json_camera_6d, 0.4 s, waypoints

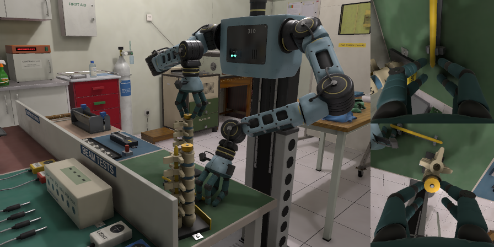R 19 -38 1084, 0 97 26, -85 -14 51, 27, tips 18 -22 132, 19 21 134, -19 27 131, -19 -27 131. L 68 229 907, -37 92 -9, 64 33 69, 19, tips 19 18 131, 19 -17 131, -19 -17 131, -19 17 131. Base. Camera 484, 0 -96 -26
{"right": {"position": [0.019, -0.038, 1.084], "rotation": [-0.531, 0.221, -0.818, -0.847, -0.141, 0.512], "gripper": 0.027, "thumb": [0.018, -0.022, 0.132], "index": [0.019, 0.021, 0.134], "middle": [-0.019, 0.027, 0.131], "ring": [-0.019, -0.027, 0.131]}, "left": {"position": [0.068, 0.229, 0.907], "rotation": [-0.667, -0.199, 0.718, 0.645, 0.329, 0.690], "gripper": 0.019, "thumb": [0.019, 0.018, 0.131], "index": [0.019, -0.017, 0.131], "middle": [-0.019, -0.017, 0.131], "ring": [-0.019, 0.017, 0.131]}, "base": [0.000, 0.000, 0.000]}

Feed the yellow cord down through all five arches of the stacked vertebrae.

{"right": {"position": [0.000, -0.038, 1.085], "rotation": [0.476, 0.230, -0.849, -0.879, 0.125, -0.460], "gripper": 0.041, "thumb": [0.019, -0.027, 0.131], "index": [0.019, 0.029, 0.132], "middle": [-0.019, 0.027, 0.131], "ring": [-0.019, -0.027, 0.131]}, "left": {"position": [0.068, 0.229, 0.907], "rotation": [-0.667, -0.199, 0.718, 0.645, 0.329, 0.690], "gripper": 0.019, "thumb": [0.019, 0.018, 0.131], "index": [0.019, -0.018, 0.131], "middle": [-0.019, -0.017, 0.131], "ring": [-0.019, 0.018, 0.131]}, "base": [0.000, 0.000, 0.000]}
